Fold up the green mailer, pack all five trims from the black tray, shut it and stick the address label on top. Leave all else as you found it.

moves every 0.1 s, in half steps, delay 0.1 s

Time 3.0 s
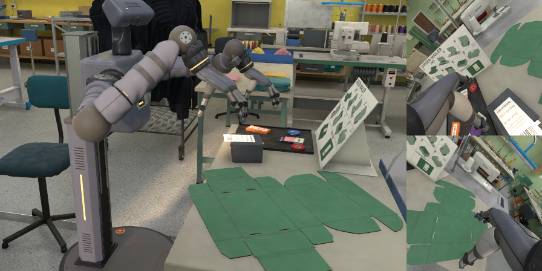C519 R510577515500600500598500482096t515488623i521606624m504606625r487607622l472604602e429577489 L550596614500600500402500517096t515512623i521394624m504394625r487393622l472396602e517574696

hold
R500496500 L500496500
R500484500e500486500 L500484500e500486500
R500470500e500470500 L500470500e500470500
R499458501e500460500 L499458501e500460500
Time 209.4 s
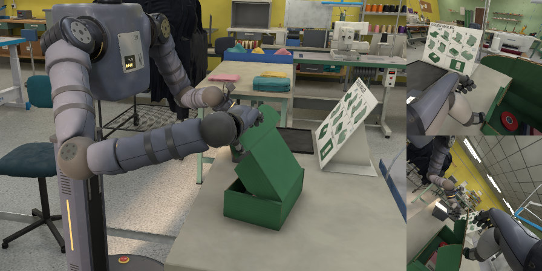C519 R524584491535575555517437575062t515508624i521585626m504586625r487586621l472588609e432586454 L548613566535574442411508456062t515492624i521415625m504415625r488414622l473413609e480600656

L531470529525524512500
L534458523525524512500
L538446519525522512500e568444506
L541440516525522512500
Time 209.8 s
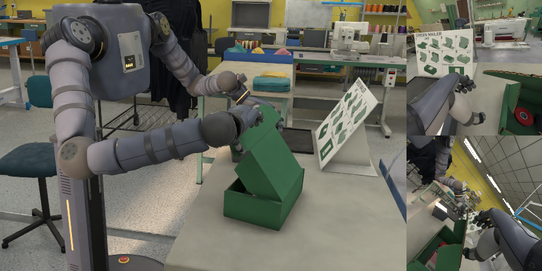C519 R524584491535575555517437575062t515508624i521585626m504586625r487586621l472588609e432586454 L554607572519587454404507474062t515492624i521415625m504415625r488414622l472412609e492589661

L542440515525524512500
L547442508520528506500
L552446499511532497500
L557456492503532492500
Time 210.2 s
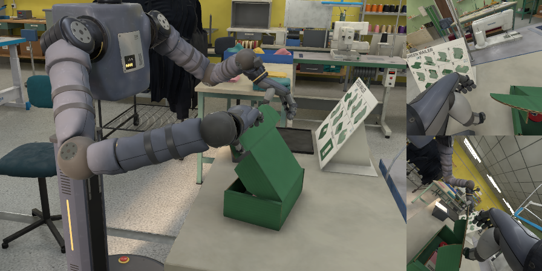C519 R524584491535575555517437575062t515508624i521585626m504586625r487586621l472588609e432586454 L563594576505595468400503493062t515492624i521415625m504415625r488414622l472412609e505578660

L557466486496532487500
L555472485493532484500
L555472485493532484500
L554472484493532484500
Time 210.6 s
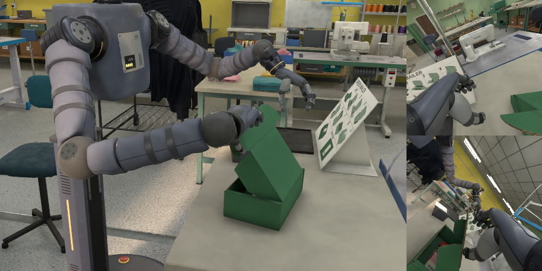C519 R524584491535575555517437575062t515508624i521585626m504586625r487586621l472588609e432586454 L575586573505594467402511518062t515492624i521415625m504415625r488414622l472412609e510573659

Rt500500501 L554474484492532483500
L545478483492532483500
L531482486492532483500
L518488490493532484500
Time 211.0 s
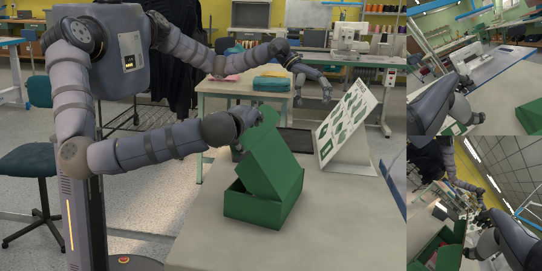C519 R524584491535575555517437575062t515508625i521585626m504586625r487586621l472588609e432586454 L587580569506592461412524541062t515492624i521415625m504415625r488414622l472412609e514570656

L506490494493530484500
Rt500500499 L496492496492530483500
L489498497493532484500
L484498498492532486500
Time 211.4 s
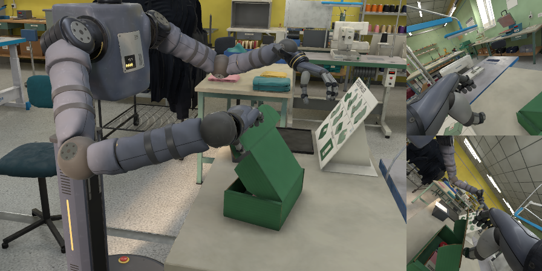C519 R524584491535575555517437575062t515508625i521585626m504586625r487586621l472588609e432586454 L589578567507589454428536559062t515492624i521415625m504415625r488414622l472412609e514570656

L483498497492532486500
L483500497493532484500
L484498498493532484500
L483498497493532484500
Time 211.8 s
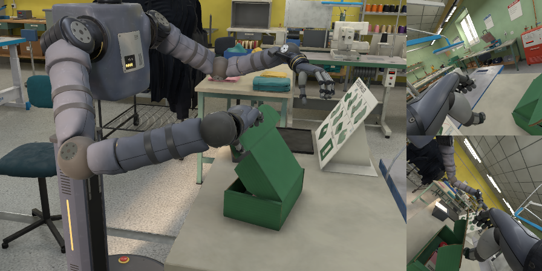C519 R524584491535575555517437575062t515508624i521585626m504586625r487586621l472588609e432586454 L585577566505585448449547572062t515492624i521415625m504415625r488414622l472412609e512572655

L483498497493532484500
L483498497494534486500
L484498496494534486500
L486496497493532484500
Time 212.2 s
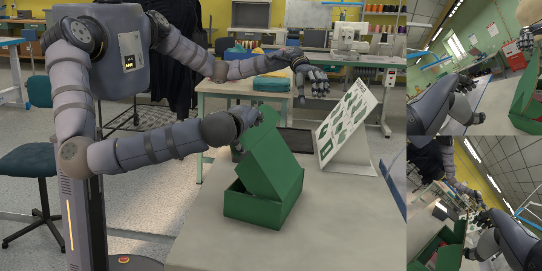C519 R524584491535575555517437575062t514508624i521585626m504586625r487586621l472588609e432586454 L581577565501582443474555579062t515492624i521415625m504415625r488414622l472412609e513574651

L483498497493532484500
L483496497493532484500
L486496497493532484500e516490479
L484498496494532486500
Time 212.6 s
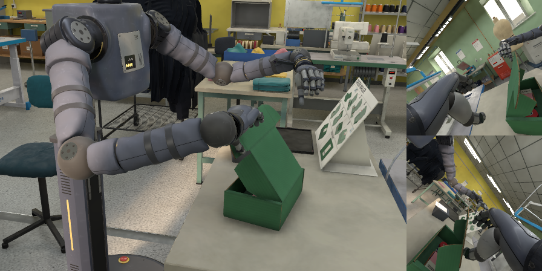C519 R524584491535575555517437575062t514508624i521585626m504586625r487586621l472588609e432586454 L577576565495578438504562578062t515492624i521415625m504415625r488414622l472412609e517574645

L483498497494532486500
L482498496494532486500
L482498493494532486500
L473500479494528486500
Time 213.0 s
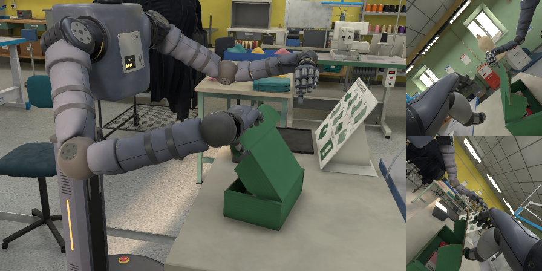C519 R524584491535575555517437575062t514508624i521585626m504586625r487586621l472588609e432586454 L574575564489577437527564572062t515492624i521415625m504415625r488414622l472412609e519572640

L458504457496520490500
L440512456499512496500
L427526474
L424536499
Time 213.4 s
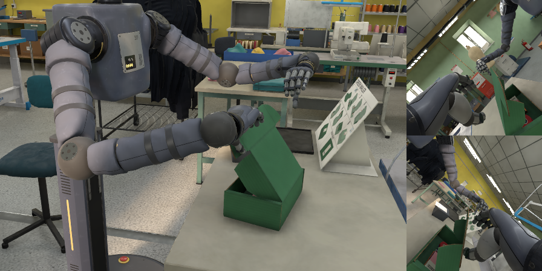C519 R524585491535575555517437575062t514508624i521585626m504586625r487586621l472588609e432586454 L564577556485576437543563565062t515492624i521415625m504415625r488414622l472412609e519575636

L431540518e451538553
L452532519
L479516510
hold
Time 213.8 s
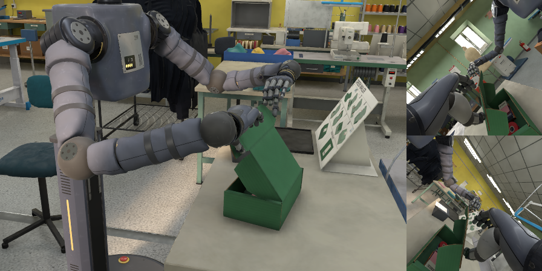C519 R524584492535575555517437575062t514508624i521585626m504586625r487586621l472588609e432586454 L550584558485576436543563565062t514492624i521415625m504415625r488414622l472412609e510583646

hold
Lt501500500
hold
R496496499 Lt502500501
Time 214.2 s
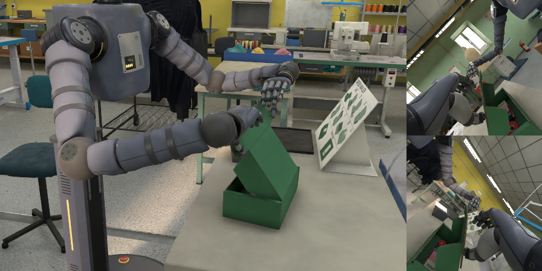C519 R524584491535575555517437575062t514508624i521585626m504586625r487586621l472588609e432586454 L550585558484576436543563565062t514492624i521415625m504415625r488414622l472412609e509583646

R487488490500502500500
R480484486500506500500
R479488493
R483494503 L499498501
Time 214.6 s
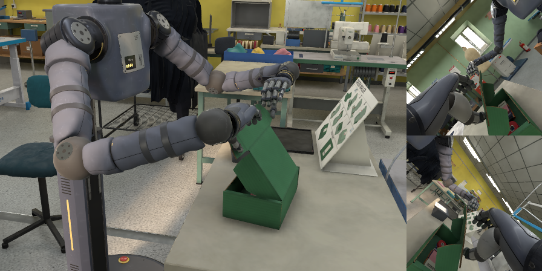C519 R522582490537575555518437575062t514508624i521585626m504586625r487586621l472588609e429585453 L550585558484576436543563565062t515492625i521415625m504415625r488414622l472412609e509583646

L501492501500494500500
R499500501 L501486501500488500500
Rt501500501 L490486504t501500499
R494504503 L476494510t500500499
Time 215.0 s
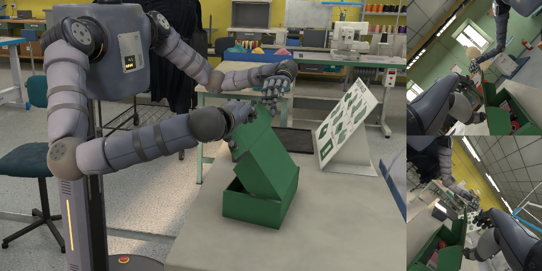C519 R520582490537575554519437575062t514508624i521585626m504586625r487586621l472588609e427585452 L550583558487576436540563567062t516492625i521415625m504415625r488414622l472412609e508583648

R479522510t502500501 L467516512
R463538514 L460536514t499500500
R456548518 L457548517
R456552518 L457554517
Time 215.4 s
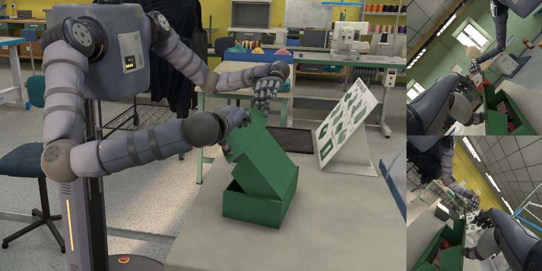C519 R515586492537575554519437575062t515509625i521585626m504586625r487586621l472588609e422588453 L544586561488576436539563567062t515492624i521415625m504415625r488414622l472412609e503586653

R460558517t501499499 L460558514
R466562514e457512511 L467560512
R472566511 L473564510t501500500
R477566508 L477564508e470514510
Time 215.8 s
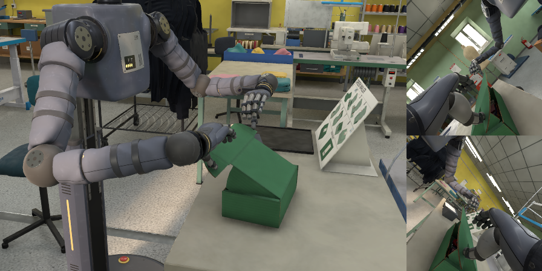C519 R506599495537575554519437575062t515509624i521585626m504586625r487586621l472588609e411591456 L535599564488576436540563567061t514491624i521415625m504415625r488414622l472412609e493591658

R484558507 L483560505e476512507
R489550506 L487552504t502501500e480512500
R493544504 L492544500e484512496
R496540504 L494540500e490510493
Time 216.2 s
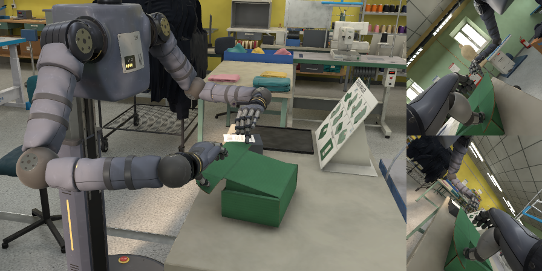C519 R503612497537575554519437575062t515508624i521585626m504586625r487586621l472588609e406595459 L531612566488576436539563567061t514491624i521415625m504415625r488414622l472412609e488594659

R499538504 L496538499500500500500e490508493
R500538506 L497536497
R501536510 L496536493
R504534516t501500501 L493534487
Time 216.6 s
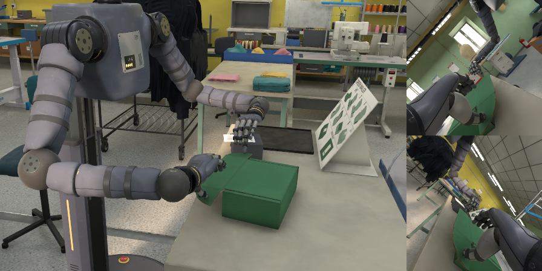C519 R502620498537575555519436575062t515508624i521585626m504586625r487586621l472588609e406597462 L530620566488575436540563567062t515492624i521415625m504415625r488414622l472412609e486596657

R508530520 L492530480
R511526526 L490526473
R514520528 L492520469
R514514526t501501500 L493512470t500499501
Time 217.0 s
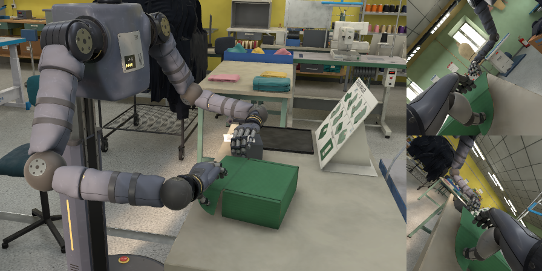C519 R504628503537575554519437575063t515507625i521585626m504586625r487586621l472588609e408600467 L528628561488576436540563567063t516493624i521415625m504415625r488414622l472412609e485599652

R510506516
R504502504t500502500 L499500496
Lt499497500
hold
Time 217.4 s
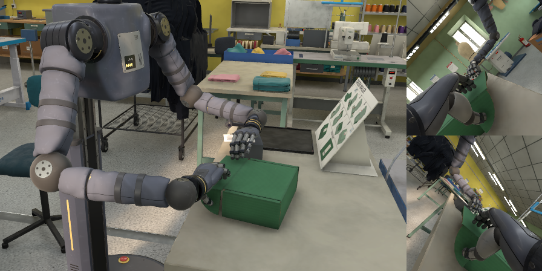C519 R506629505537575554519437575063t516507625i521585626m504586625r487586621l472588609e410601468 L527629558488576436540563567064t516494625i521415625m504415625r488414622l472412609e485600651

Rt499502499 L501502499t499496500
R503504503 L501504499
R504506504 L503506497
R504508504t499502500 L503508497t498497499
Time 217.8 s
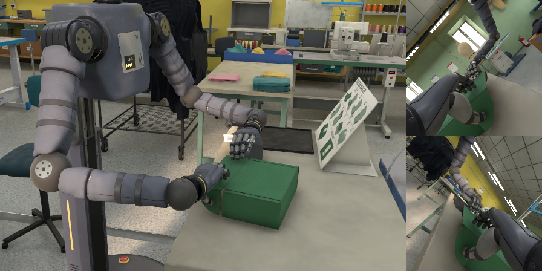C519 R506629506537575554519437575063t516508624i521585626m504586625r487586621l472588609e410601468 L527629558488576436540563567062t516492625i521415625m504415625r488414622l472412609e485600651

R503506500 L500508494
R496504487t499501500 L495504483
R490502473t499501500 L489500472t499500500
R488502467 L488500467
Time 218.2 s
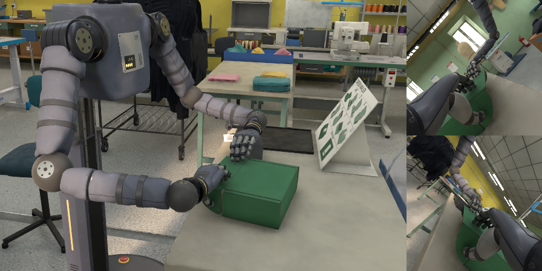C519 R506630505537575554519437575061t515509624i521586626m504586625r487586621l472588609e410601468 L527630556488576436539563567060t515490624i521415625m504415625r488414622l472412609e485600649

R486500469 L488500467
R486500469 L488500467t500499500
R488500467t500499501i500499499 L486500469t500499500
R489500469 L486500469
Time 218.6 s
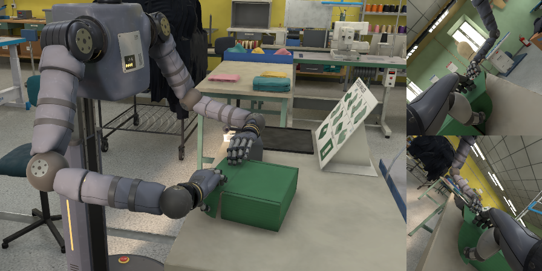C519 R503630498537575554519437575061t514510624i521586626m504586625r487586621l472588609e408599466 L524630549488576436540563567062t514491624i521415625m504415625r488414622l472412609e485602645

R488502470 L489500469
R488502470 L489500469
R488500473i500500501 L488500473
R493500484t501500500 L493500484
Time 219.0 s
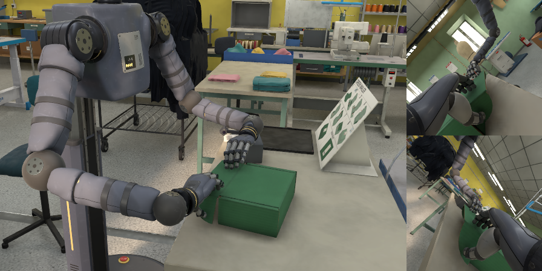C519 R500630491537575554519437575062t514509625i521586625m504586625r487586621l472588609e407598464 L522630542488576436540563567062t514491624i521415625m504415625r488414622l472412609e484603642

hold
R501500501i500498500r500496500l500496500 Lt501500500
Rt501505500i500495500m500498500r500494500l500494500
Rt501506500
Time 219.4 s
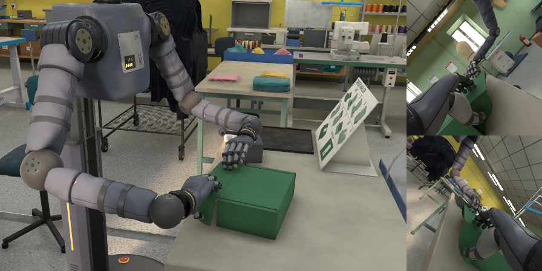C519 R499630489537575554519437575062t515508625i521586626m504586625r487585621l472587609e406597463 L521630540488576436540563567062t515492624i521415625m504415625r488414622l472412609e484604641

hold
Rt500505500i500495500m500498500r500498500l500498500
Rt500505500i500494500m500497500r500497500l500498500
Rm500497500r500497500l500497500 Lt500499501
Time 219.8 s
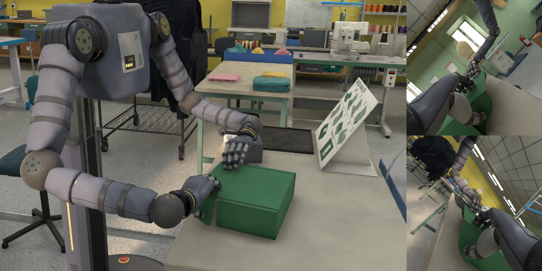C519 R500630489537575555519436575055t515514625i521584626m504583625r487579621l472581609e407597463 L521630540488576436540563567062t515492624i521415625m504415625r488414622l472412609e484604641

R500502497t500500499i500496500 L497500497
R496502490i500496500m500497500r500497500l500497500 L496500490
R493502482m500498500 L493500482t500498500e506500494
R492502480t500498500 L493500479
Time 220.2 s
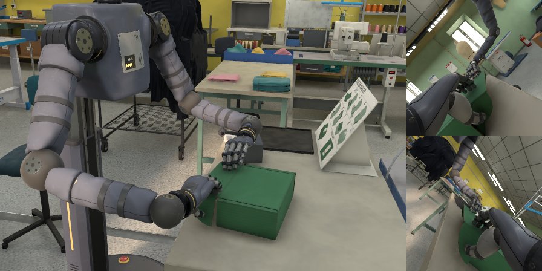C519 R499630489537575555519436575052t515515624i521582626m504582625r487577621l472578609e406597463 L520630539488576436540563567063t515493625i521415625m504415625r488414622l472412609e484604640

R495502483i500498500 L495498483
R499498496e500494492 L499494496t500498500
R504496507 L503492509
R508496514500498500500t500499500 L504496516500498500500
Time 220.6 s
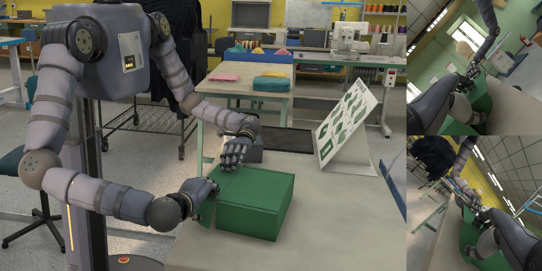C519 R498630486537575555519436575053t515513624i521581626m504581625r487575621l472577609e406596462 L519630536488576436540563567063t515492625i521415625m504415625r488414622l472412609e485604639

R510500516 L505500517
R510500513500498500500 L506500514500498500500t500497499
R507500510 L504498510
R503500506 L503498506
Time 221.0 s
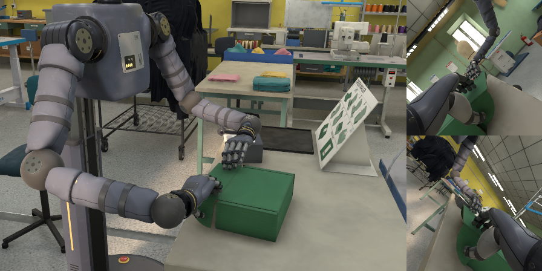C519 R500629488536575555518436575054t515511624i521580626m504580625r487575621l472577609e408597462 L520630540489576436539563567062t515492625i521415625m504415625r488414622l472412609e484604642

Lt499499500
hold
hold
R507500510500498500500 L499502499500498500500
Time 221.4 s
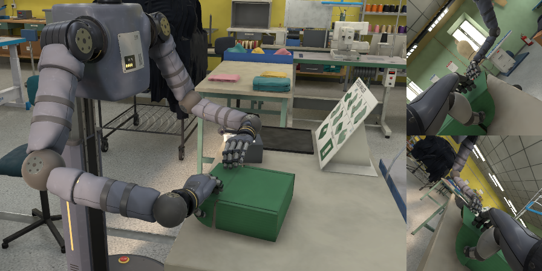C519 R500629489536575555518436575054t515511624i521580626m504580625r487575621l472577609e408597462 L521629540489576436539563567061t515491624i521415625m504415625r488414622l472412609e484603642

R511502517 L497504497t499500500
R511502520500498500500 L497502497500498500500
R508502520 L497502494t501500500
R508502517 L497502494
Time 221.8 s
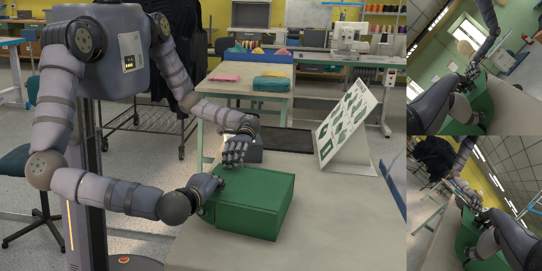C519 R502630492535575556517436575055t515511624i521580626m504580625r487575621l472577609e410598463 L520630540490576436538563568061t514491624i521415625m504415625r488414622l472412609e484604642

R506502511 L497500494
R500502500 L501500501t501500500
R496502490 L504500510
R494502486 L506500514t501500501
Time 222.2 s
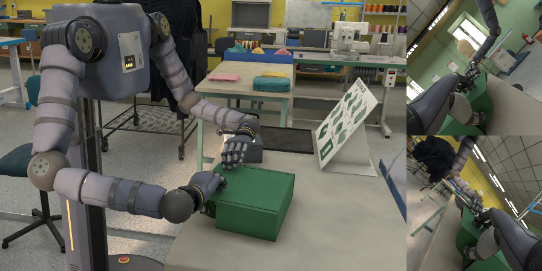C519 R503630494535575556517436575055t515511624i521581626m504580625r487575621l472577609e410598464 L520630539490576436538563568062t515492624i521415625m504415625r488414622l472412609e484604642

R494502486 L504500513
R496502490 L503502509
hold
hold
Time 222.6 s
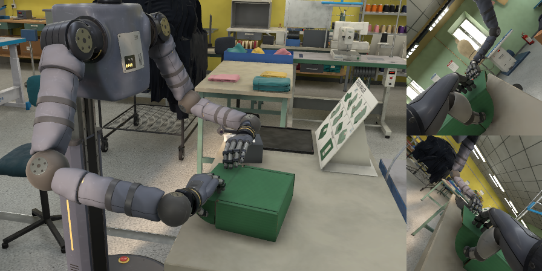C519 R502630491535575556517436575056t515511624i521582626m504581625r487575621l472577609e410598463 L521630542490576435538563568062t515492625i521415625m504415625r488414622l472412609e483603643

hold
R500498500500500503500t500501500i500499500 L501496499500500503500
R500494500t501500500i500499500m500499500 L501492499t500499499
R500494500501500504500t500498500i500502500m500502500r500502500l500502500 L499494499501500504500
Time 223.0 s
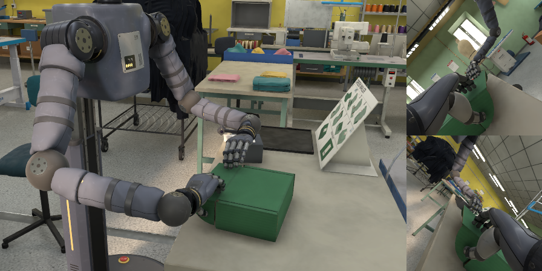C519 R502630491534576556517436575056t515511624i521582626m504581625r487575621l472577609e410597463 L521629542489576436537563568062t515492625i521415625m504415625r488414622l472412609e484603643

Rt500497500i500503500m500504500r500503500l500503500 L500498500501500504500
R500500500t500496500i500505500m500506500r500505500l500505500 L500502500
R500504500499500499500t500496500i500503500r500504500l500504500 L500502500499500499500
L500502500
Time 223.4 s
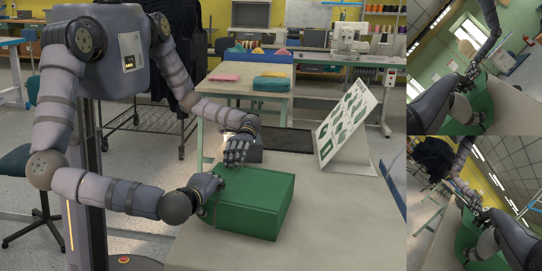C519 R502629491533576556518436575063t515507624i521586626m504585625r487579621l472581609e410597463 L521629542488576436536564568062t515491624i521415625m504415625r488414622l472412609e484603643

Rt500498500
hold
Rt500499500
hold
R500504503500500497500 L499502499500500497500t499500500
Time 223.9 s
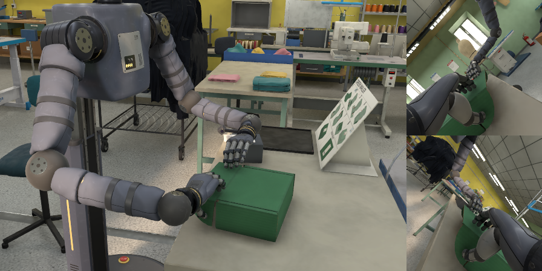C519 R502630491534576556518437575067t515504624i521586626m504587625r487580621l472582609e410597463 L521629542488576436536564568061t515491624i521415625m504415625r488414622l472412609e484603643

R501506504499500496500 L499506499499500496500
L499506499t499501501
R501504501t500501500 L499504499
hold
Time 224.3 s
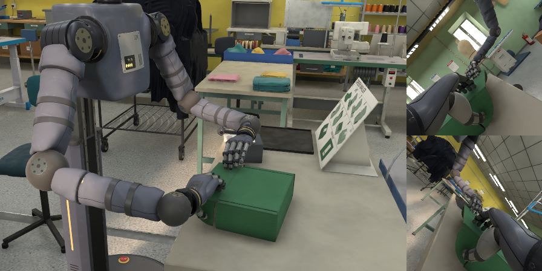C519 R502630491535576555517437576068t515504624i521587626m504587625r487580621l472582609e410598463 L521630542489575435537563568062t514492624i521415625m504415625r488414622l472412609e483604643

R500502503
Rt500501500 Lt501498500i500502500m500501500r500506500l500506500
Rt500502500 Lt501493500i500504500m500502500
hold
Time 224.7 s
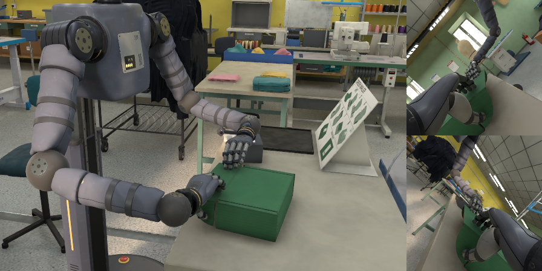C519 R502631491535576555517437576068t515504624i521587626m504587625r487580621l472582609e410598463 L521630541489575435537563568062t514492625i521415625m504415625r488417622l473416610e483604643

R503504503500500497500 L501504499500500497500i500504500m500502500r500503500l500502500
R504506504499500496500 L501506499499500496500t500496499i500505500m500502500r500503500l500502500
R501506504499500496500 L501506499499500496500t500496499i500506500m500503500r500503500l500503500
R503506503497500497500i500499500 L501506499499500496500t500498499r500503500l500503500
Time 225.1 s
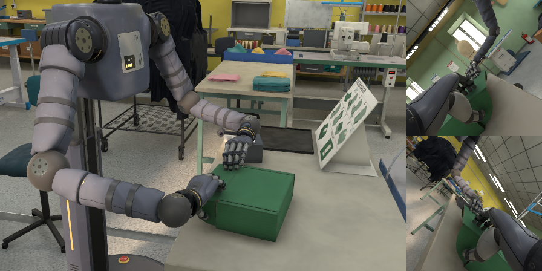C519 R502631492537575555515437576067t514505624i521587626m504587625r487580621l472582609e410598464 L521631541491575435539563567055t515487625i521417625m504417625r488421622l472419610e483604643

Lt500499500i500504500
R503504503499500499500 Lt500501500i500503500
L501506499501500499500t500501500
Lt500502500i500502500m500501500
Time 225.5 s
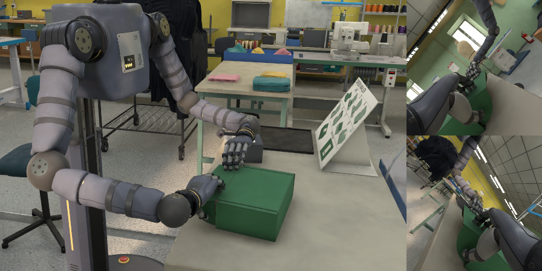C519 R502631492538575555514437576067t515505624i521587626m504587625r487580621l472582609e410598464 L521631541492575434540563566054t515487624i521418625m504417625r488423622l472422610e483604642

R503504503499500499500 L501506496
L501506496500500497500
R503504503t501502500i500498501
R504504504 L501506496
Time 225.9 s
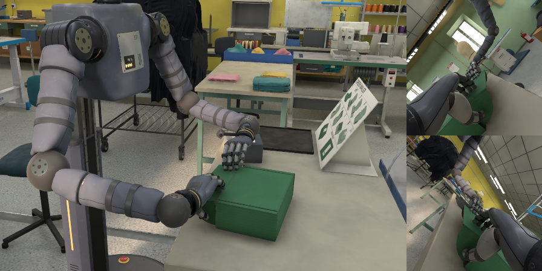C519 R502632492539574555514437576067t515505624i521587626m504587625r487580621l472582609e410599465 L521631541493574433541563566056t515489624i521418625m504417625r488423622l472422610e482604642

hold
hold
R504504501499500499500
Ri500498500 L501506499501498499500
R503504500499502499500 L503506500500498497500
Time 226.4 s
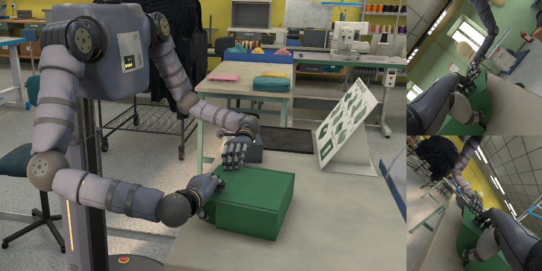C519 R502631492539574554513437577068t516504624i521587626m504587625r487580621l472582609e410599465 L521631541493574433541563566056t515489624i521418625m504417625r488423622l472422610e482604642

R503504497 L504506501
R503504497499500499500t499503500 L504506501501500499500
R501504496i500497499 L504504501t500503500i500497500m500498500r500491500l500492500
R501502496499500501500 L504504504501500501500m500498500l501493500
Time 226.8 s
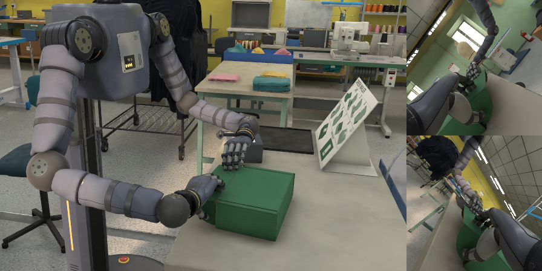C519 R502632492540574554512437577067t516506624i521588626m504587625r487580621l472582609e409599465 L521631541494574433542563566057t515489624i521417625m504416625r488423622l472422610e482604642

R500502497500500503500i500495499 L503502503503500503500i499498500m500498500
R500502497500500503500i500495500 Ll500497500
Rt499501501
Rt499500501i500495501
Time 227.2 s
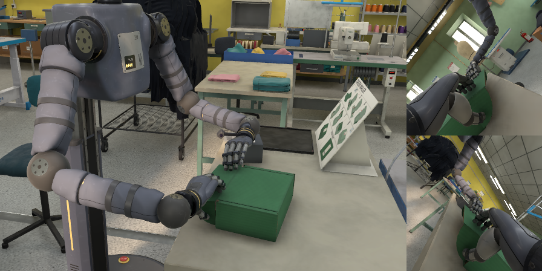C519 R502632492539574554513437577067t515506624i521588625m504588625r487580621l472582609e410599465 L522631542493574434541563566063t515492624i521413625m504414625r488415622l473413610e482604643

R500500500500500500500m500498500 Li500502500m500501500
Ll500499500
Rm500499500
Rt500501499i500495500
Lt501499501l500499499
Rt501502500i500498500m500499500r500502500l500502500 Li500502501
R499502496t501506501i500497500m500498500
R497502494499502501500i500498500r500501500 Ll500499500
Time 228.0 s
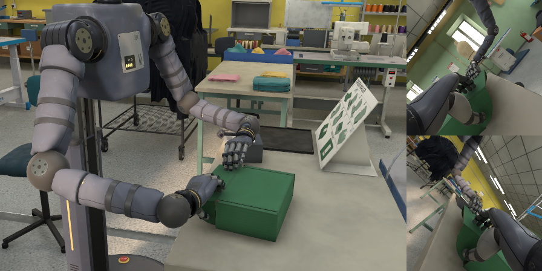C519 R502631492539574555513437576066t515505624i521587626m504586625r487581621l472583609e409599465 L521631542493575434541563566063t515492625i521414625m504414625r488415622l473413610e482604643

R499502496i500497500m500497500r500498500l501498500 L499502499501500501500i500503500
Rt500501500r500498500 L499502499500500500500l499498499
R503506497496500493500t499499500i500498500 L503504497497500491500t500499499l499498499
R506508497493500484500 L506508497495500483500
